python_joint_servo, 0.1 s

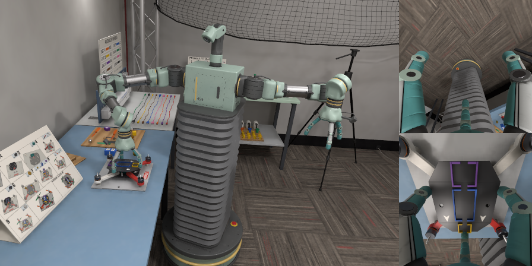R joints 82 55 -105 111 -127 85 46, 434 -292 67, 0 0 -100, -98 21 0, 130, tips 0 -75 146, 63 35 147, -62 34 147. L joints 93 110 -71 114 -138 143 -43, 204 579 304, 0 0 -100, 99 15 0, 142, tips 0 82 147, 71 -41 147, -71 -41 147. Torso joints 412. Base. Camera 1488 427 810, -87 -29 -41, -34 94 6
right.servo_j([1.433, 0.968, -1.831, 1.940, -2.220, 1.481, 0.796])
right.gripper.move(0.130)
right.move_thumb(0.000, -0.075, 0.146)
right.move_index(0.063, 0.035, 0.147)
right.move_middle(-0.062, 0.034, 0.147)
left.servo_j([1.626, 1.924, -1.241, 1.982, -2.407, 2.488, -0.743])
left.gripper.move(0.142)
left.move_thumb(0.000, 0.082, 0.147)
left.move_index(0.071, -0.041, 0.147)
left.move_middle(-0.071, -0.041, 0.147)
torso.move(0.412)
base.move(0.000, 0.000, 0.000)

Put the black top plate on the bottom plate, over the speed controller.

right.servo_j([1.430, 0.969, -1.832, 1.940, -2.222, 1.479, 0.797])
right.gripper.move(0.115)
right.move_thumb(0.001, -0.066, 0.148)
right.move_index(0.053, 0.026, 0.149)
right.move_middle(-0.057, 0.030, 0.148)
